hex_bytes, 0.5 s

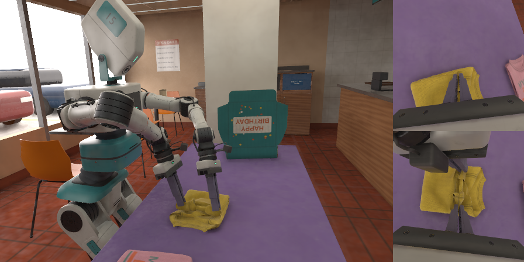R -76 485 909, 29 95 -11, -37 0 -93, 5. L 50 487 864, 12 91 -39, -39 -32 -86, 7. Base. Camera 529, -1 23 97, 100 4 0

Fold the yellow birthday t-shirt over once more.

7FC80180D80D8027E6C3B800800800800800800C47800800800
